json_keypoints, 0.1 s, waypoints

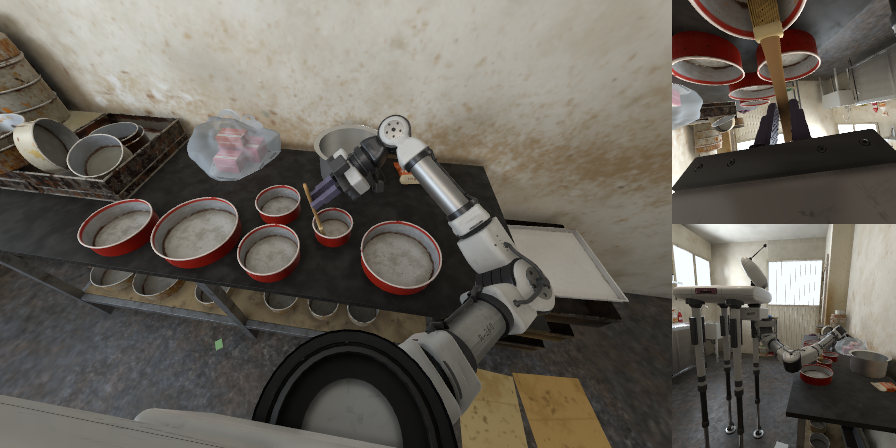R 636 115 937, -39 73 -57, -87 -49 -4, 17. Base. Head 8 50. Camera 246 11 1326, 64 9 -77, 14 -99 0
{"arm": {"points": [682.6, 27.9, 1005.4, 652.2, 124.1, 937.9, 620.4, 106.1, 936.5]}, "base": [0.0, 0.0, 0.000], "head": [0.139, 0.872]}

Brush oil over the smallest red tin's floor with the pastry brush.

{"arm": {"points": [710.5, -22.4, 1005.5, 679.2, 72.4, 937.1, 651.3, 56.8, 935.7]}, "base": [0.4, 0.1, 0.000], "head": [0.127, 0.868]}
